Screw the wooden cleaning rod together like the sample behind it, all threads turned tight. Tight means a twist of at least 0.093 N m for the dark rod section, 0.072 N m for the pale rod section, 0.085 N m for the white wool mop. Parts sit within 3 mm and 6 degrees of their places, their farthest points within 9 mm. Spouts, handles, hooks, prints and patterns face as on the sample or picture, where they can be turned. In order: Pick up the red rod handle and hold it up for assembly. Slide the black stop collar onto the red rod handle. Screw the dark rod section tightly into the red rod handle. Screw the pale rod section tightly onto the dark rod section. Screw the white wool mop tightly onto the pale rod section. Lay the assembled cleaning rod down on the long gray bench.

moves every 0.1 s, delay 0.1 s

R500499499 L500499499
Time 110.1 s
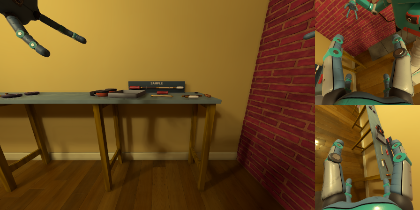C515 R599471318422541547552501586126t500427623i572500623m500572623r428500623e640508252 L451473311593537497506477403126t500573623i573500623m500427623r427500623e381504266

R500496499 L500496499
R500490499e499493500 L500490499e499491499
R500482499e499485500 L500482499e499482497
R500476498e499479500 L500475498e499476497
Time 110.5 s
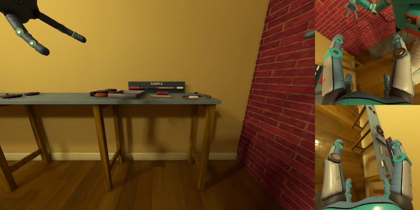C515 R599470318422541547552501586126t500427623i572500623m500572623r428500623e640509252 L451472311593537497506477403126t500573623i573500623m500427623r427500623e381504266

R500473498e500476501 L500473498e500474499
R500473499e501476500 L500473500e500474499
R500477500e500478499 L500477500e500477499
R500480500e500481499 L500479499e500480498
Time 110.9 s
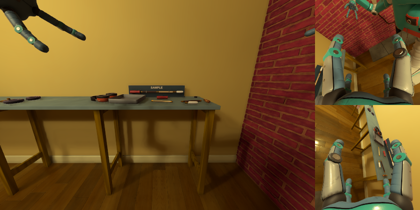C515 R599469318422541547552501586126t500427623i572500623m500572623r428500623e640508252 L451471311593538497506477403126t500573623i573500623m500427623r427500623e381502266

R500480499e499482499 L501481499e500481498
R500480499e499481499 L500480499e500480498
R500479499e500480498 L500479499e500479498
R501479500e500480498 L500479499e500480498
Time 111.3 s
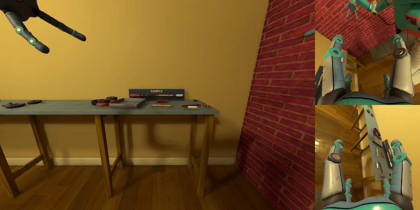C515 R599470318422541547552501586126t500427623i572500623m500572623r428500623e640508252 L451471311593537497506477403126t500573623i573500623m500427623r427500623e381502265

R501483500e499483498 L500483500e500482497
R500489500e498489497 L500490500e500487497
hold
R500499499
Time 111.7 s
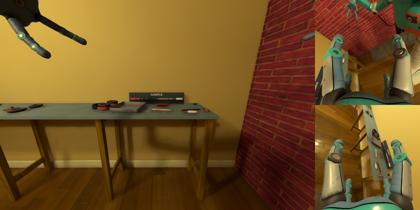C515 R599472319422541547552501586126t500427623i572500623m500572623r428500623e640509252 L451474311593537497506477403126t500573623i573500623m500427623r427500623e381503264

hold
hold
L500497499
B501500500
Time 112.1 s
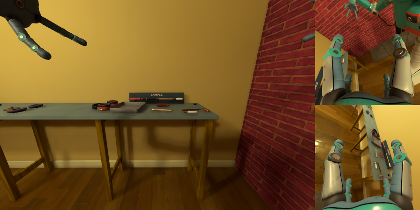C515 R599472319422541547552501586126t500427623i572500623m500572623r428500623e640509251 L451474311593537497506477403126t500573623i573500623m500427623r427500623e381503264

B506500499
B513500498
B521500496
B528500494
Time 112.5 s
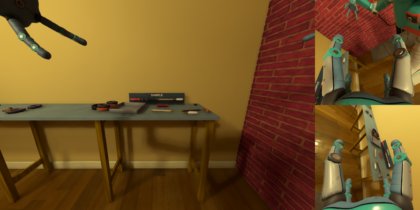C515 R599472319422541547552501586126t500427623i572500623m500572623r428500623e640509251 L451474311593538497506477403126t500573623i573500623m500427623r427500623e381502263

B535500493
B541499492
B547499492
B554499493
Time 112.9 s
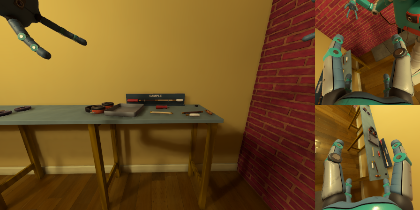C515 R599472319422541547552501586126t500427623i572500623m500572623r428500623e640509250 L451474311593537497506477403126t500573623i573500623m500427623r427500623e381502261

B558498494
B562498493
B566498495
B569498496
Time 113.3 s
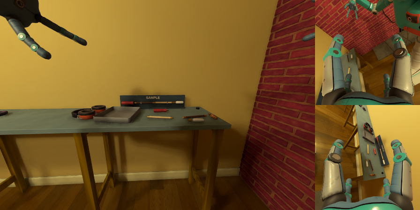C515 R599472319422541547552501586126t500427623i572500623m500572623r428500623e640509248 L451474311593537497506477403126t500573623i573500623m500427623r427500623e381502260

B571498494
B572497494
B573497495
B571497499
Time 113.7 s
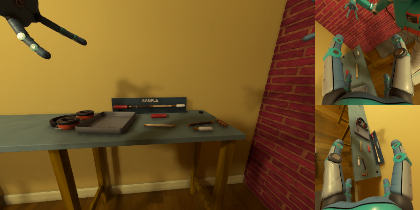C515 R599472319422541547552501586126t500427623i572500623m500572623r428500623e640509248 L451474311593537497506477403126t500573623i573500623m500427623r427500623e381502259

B571497501
B569498502
B566498504
B562498503
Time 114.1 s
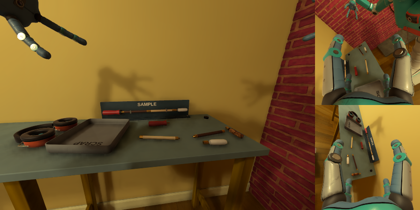C515 R599472319422541547552501586126t500427623i572500623m500572623r428500623e640509248 L451474311593537497506477403126t500573623i573500623m500427623r427500623e381502260

B559498503
B554498504
B548498505
B542498506
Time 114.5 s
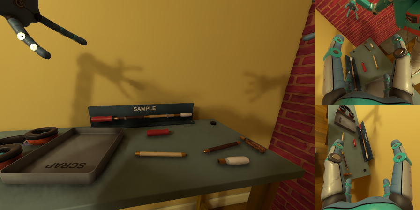C515 R599472319422541547552502586126t500427623i572500623m500572623r428500623e640508249 L451474311593537497506476403126t500573623i573500623m500427623r427500623e381502260

B536498507
B529498508
B521498509
B514498509
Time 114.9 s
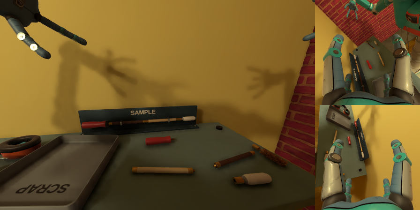C515 R599472319422541547552502586126t500427623i572500623m500572623r428500623e640508250 L451474311593537496506476403126t500573623i573500623m500427623r427500623e381502262

B507498509
hold
hold
hold
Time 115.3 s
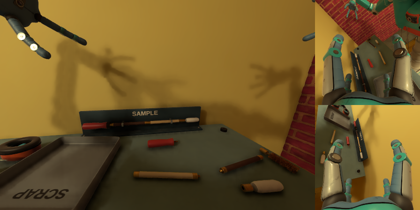C515 R599472319422541547552501586126t500427623i572500623m500572623r428500623e640509251 L451474311593537496506477403126t500573623i573500623m500427623r427500623e381502264

hold
hold
hold
hold
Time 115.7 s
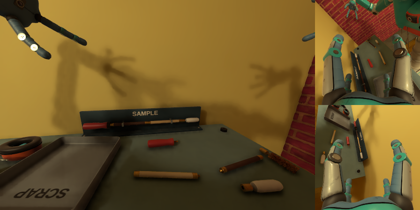C515 R599472319422541547552501586126t500427623i572500623m500572623r428500623e640509251 L451474311593537497506477403126t500573623i573500623m500427623r427500623e381502264

R496501499t500507500i494500500m500494500r506500500 L499502498498499499500t500493500i493500500m500507500r507500500 B500500500
R489505500500500499500t500512500i488500500m500488500r512500500 L498509497494496497500t500488500i488500500m500512500r512500500
R474513501499501497500t500511500i489500500m500489500r511500500 L494521494486492493500t500489500i488500500m500511500r511500500
R460520501497501494500t500509499i490500499m500490499r510500499 L491533490479488488500t500491500i489500500m500511500r511500500
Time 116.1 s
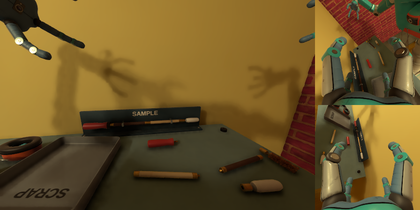C515 R596474319422542547552501585114t500436624i564500624m500564624r436500624e639509251 L450476311594534498509470405114t500564623i564500624m500436624r436500624e380504262

R451527502496502491500t500506500i490500500m500490500r510500500 L489542488473487484500t500494500i489500500m500511500r511500500
R447529503496503489500t500505500i489500500m500489500r511500500 L489545487470487483500t500495500i489500500m500511500r511500500
R445531503496503488500t500505500i488500500m500488500r512500500 L490545487469489482500t500495500i489500500m500511500r511500500
R445531503495503487500t500506500i491500500m500491500r509500500 L490542488471491483500t500494500i489500500m500511500r511500500
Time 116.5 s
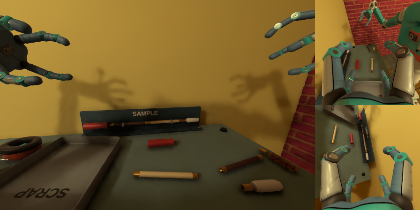C515 R575487321431555546555499584094t500444623i552500623m500552623r448500623e639509253 L446494306599513507514432428094t500556624i551500623m500449623r449500623e376522245

R446531503494503486500t500507500i496500500m500496500r504500500e491479533 L492535490476494485500t500493500i489500500m500511500r511500500
R447531504494503485500t500508500i497500500m500497500r503500500e481481544 L494525493483496489500t500492500i488500500m500512500r512500500
R447533505494503484500t500501500i492500499m500492499r508500499e470488552 L496515496489498493500t500491500i495500500m500506500r506500500
R447533506494503484500t500513499i473500494m500473494r527500494e458496556 L498507498494499496500t500491500i495500500m500505500r505500500
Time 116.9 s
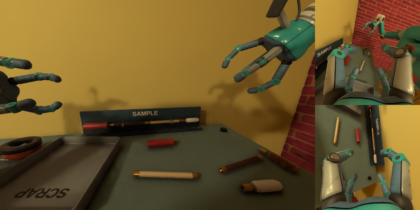C515 R551501323447573543558494581079t500453623i545500623m500545623r455500623e635502266 L442508303599496514503411455072t500547624i538500624m500461624r461500624e378535229

R448534506494504485500t500503500i501500500m500501500r499500500 L500502499t500489500i496500500m500504500r504500500
R448535506494504485500i507500501m500507501r493500501 Lt500496499i491500498m500509498r509500498
R449537506494503486500 L500499499t500484496i474500491m500526491r526500491
R451538507495502488500 Lt500495499i494500499m500506499r506500499
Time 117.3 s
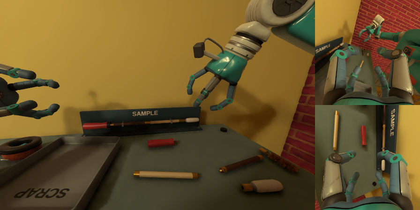C515 R529517326467586538560488579070t500457623i540500623m500540623r460500623e614501289 L442509302599495515501409458055t500537623i532500623m500468623r468500623e378536227

R455540508496502490500 Lt500499501i506500502m500494502r494500502
R461539508497502492500
R471534507498501495500
R481527507499500497500 Lt500501500
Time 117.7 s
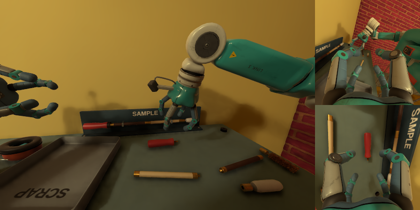C515 R511535330481592533560484578074t500456623i544500623m500544623r456500623e591506299 L442509302599495515501409458051t500533623i531500623m500469623r469500623e378536227

R491517505
R497508502
R500502500
hold
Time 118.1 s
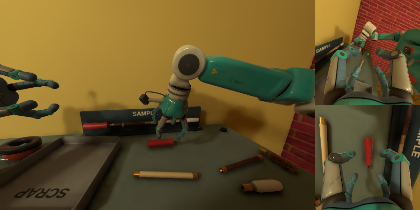C515 R507542332483593533560484578074t500456623i544500623m500544623r456500623e585508299 L442509302599495515501409458053t500534623i533500623m500467623r467500623e378536227

hold
hold
hold
R500497498e499503499 L501497498
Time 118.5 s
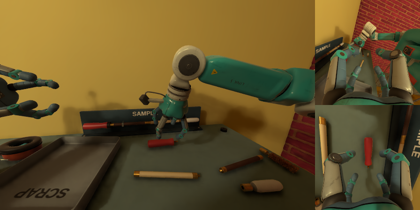C515 R507542332483593533560484578074t500456623i544500623m500544623r456500623e586509299 L442509302599495515501409458053t500534623i533500623m500467623r467500623e378536227

hold
R500498499
hold
hold
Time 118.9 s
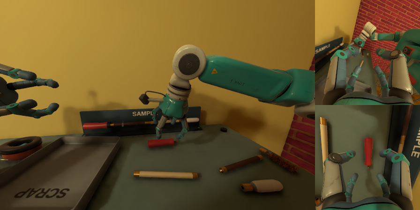C515 R507541331483593533560484578074t500456623i544500623m500544623r456500623e585509299 L442509302599495515501409458053t500534623i533500623m500467623r467500623e378536227

R500502501t500504500i496500500m500496500r504500500
R500507503500501498500t500505500i495500500m500495500r505500500
R499513506501502496500t500505500i495500500m500495500r505500500
R498518508501503494500t500505500i495500500m500495500r505500500
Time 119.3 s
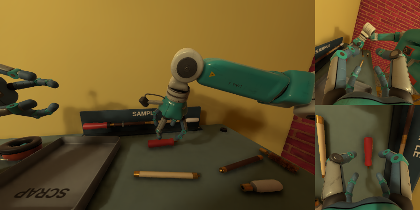C515 R507544333485593533561483578067t500460623i540500623m500540623r460500623e585510299 L442509302599495515501409458053t500534623i533500623m500467623r467500623e378536227

R498521509501503493500t500510498i486500497m500486497r514500497
R498520508502502494500t500502500i497500500m500497500r503500500
R498517507501501496500
R499513505
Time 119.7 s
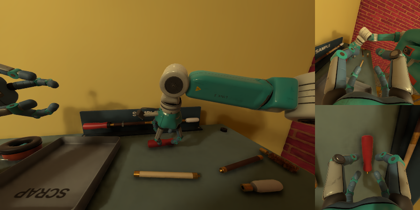C515 R507553337494594535561476575053t500466623i533500622m500533622r468500622e580511300 L442509302599495515501409458053t500534623i533500623m500467623r467500623e378536227

R500508503
R500504500
Ri501500500m500501500r499500500
hold
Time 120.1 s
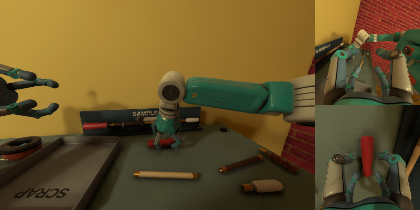C515 R507556338495594535561475575058t500464623i535500623m500535623r465500623e578512299 L442509302599495515501409458053t500534623i533500623m500467623r467500623e378536227

hold
R500499500
R500501500
R500502499
R501502499
R500502499
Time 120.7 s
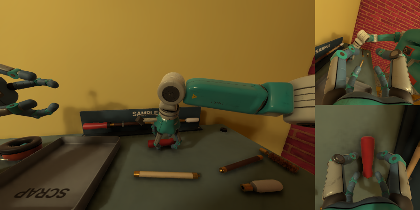C515 R506557338495594535561475575059t500464623i536500623m500536623r464500623e578512299 L442509302599495515501409458053t500534623i533500623m500467623r467500623e378536227

R500502500
R500502499
R501502499
R501502499
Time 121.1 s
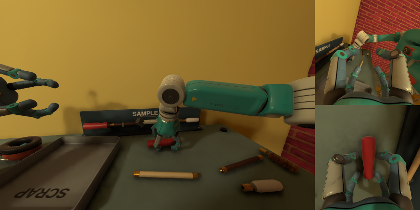C515 R506559338495594535561475575059t500464623i536500623m500536623r464500623e578513299 L442509302599495515501409458053t500534623i533500623m500467623r467500623e378536227

R500499499
hold
R500499500
hold
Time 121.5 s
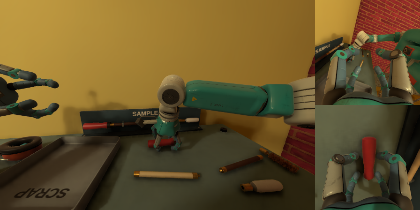C515 R506559338495594534561476575058t500464623i536500623m500536623r464500623e578513299 L442509302599495515501409458053t500534623i533500623m500467623r467500623e378536227

hold
Rt500499500
Rt500503500i496500500m500496500r503500500
Rt500512500i488500500m500488500r512500500
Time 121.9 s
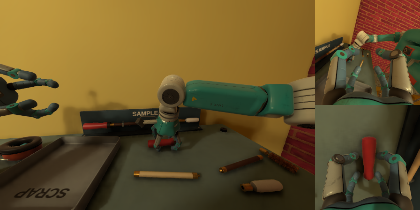C515 R506559338495594534561476575058t500464623i536500623m500536623r464500623e578513299 L442509302599495515501409458053t500534623i533500623m500467623r467500623e378536227

Ri488500500m500488500r512500500
R501498499t500512500i488500500m500488500r512500500
Rt500505500i496500500m500487500r513500500
Rt500502499i497500499m500498499r508500500
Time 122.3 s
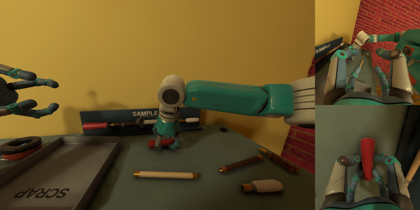C515 R507559338495594535561475575037t500474624i527500624m500525624r476500624e578513299 L442509302599495515501409458053t500534623i533500623m500467623r467500623e378536227

Rt500515493i478500490m500481490r517500491
Rt500528484i461500475m500464475r533500476
Rt500535474i453500459m500456460r542500460 L501499499
R500495499t500534476i454500461m500457462r541500463 L507499500
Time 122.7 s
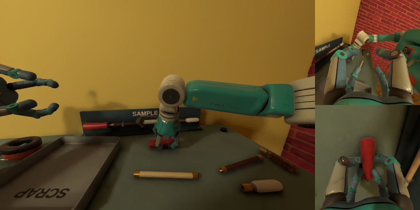C515 R507559338495594535561475575032t500477623i525500623m500522623r480500623e579513299 L442509302599495515501409458053t500534623i533500623m500467623r467500623e378536227

R500488499t500532477 L515500502
R500472497501500500500 L532500505
R501458493501500499500i455500461 L547501508
R501448487502500499500 L551502508
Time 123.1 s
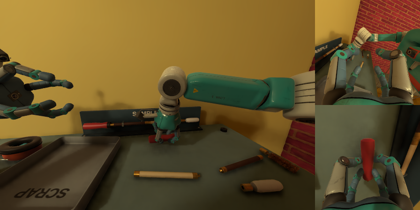C515 R507551337495593535561475575031t500478622i525500623m500522623r480500623e579510300 L452509304599495514501409458053t500534623i533500623m500467623r467500623e381537230

R500443481503500499500e500466511 L544502506
R497443474503500498500e499448514 L530500503
R494446469503500498500e496435513 L516499501
R488452465503500498500e488433508 L505499500
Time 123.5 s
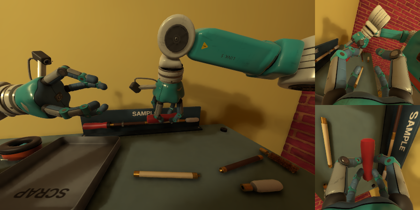C515 R506527328497592539561470574031t500478622i525500623m500522623r480500623e579494305 L469510306599495514501409458053t500534623i533500623m500467623r467500623e388540237

R482457464502500498500e478439503 L501499500e501500499
R473465465502500499500e467450499
R466475469501500499500t500531479m501457462e460458495
R464484477m501457462e461472494
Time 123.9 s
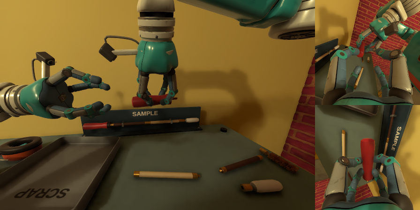C515 R496511314499590543560466573031t500478622i525500623m500522623r480500623e570469307 L469511307599495514501409458053t500534623i533500623m500467623r467500623e389540238

R466491485m501457462e464487494
R474496491m502457462
R481498494m502457462
R489498497m502457461
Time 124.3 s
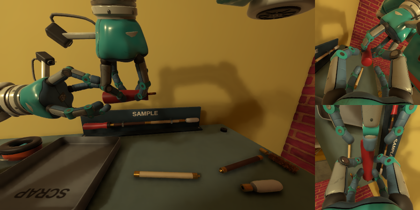C515 R483508308499591542559466573031t500478622i525500623m500522623r480500623e555461304 L469511307599495514501409458053t500534623i533500623m500467623r467500623e389540238

R495498498m502457461
Rm502457461
Rm502457461
R500499500501500500500m502457461
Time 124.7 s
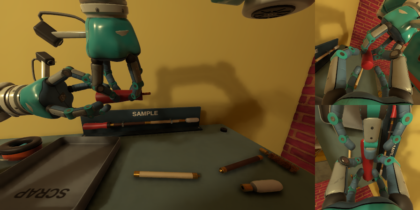C515 R481508307499591542559466573031t500478622i525500623m500522623r480500623e551461303 L469511307599495514501409458053t500534623i533500623m500467623r467500623e389540238

Rm502457461
R500498499m502457462
Rm502457462 Lt500497500i496500500m500504500r504500500
Rm502457462 Lt500488500i488500500m500512500r512500500
